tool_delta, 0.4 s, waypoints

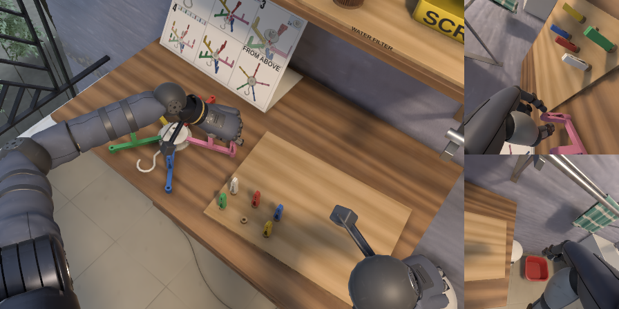R 278 675 202, 0 100 0, 92 0 40, 96, tips 15 -12 123, 21 106 124, 4 106 125, -13 107 122, -28 104 102. L 30 885 644, 20 90 39, -95 7 32, 4, tips 23 -37 125, 22 -76 128, 5 -36 72, -10 -40 66, -21 -39 60. Camera 957, 4 83 56, 100 -4 0

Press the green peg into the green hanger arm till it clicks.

R499499500500500500500 L550484435507501513502t499500500i499496499m500500501r500501501l500500500
